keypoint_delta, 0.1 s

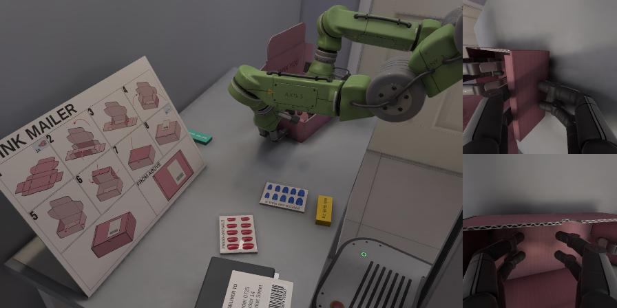R 236 587 994, -16 97 -18, -60 -24 -77, 49, tips 18 -32 146, 18 33 146, -18 33 146, -18 -34 147. L 139 587 901, 40 77 50, -49 64 -59, 6, tips 19 3 137, 18 -19 145, -18 -20 145, -18 5 137. Base. Camera 612, 0 60 80, 100 0 0

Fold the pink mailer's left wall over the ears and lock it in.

R503511500505503501496497490t500492502i500500500m500500500r500497501 L499516498512487512505493504t500497500i500517494m500518494r500489497 B500500500
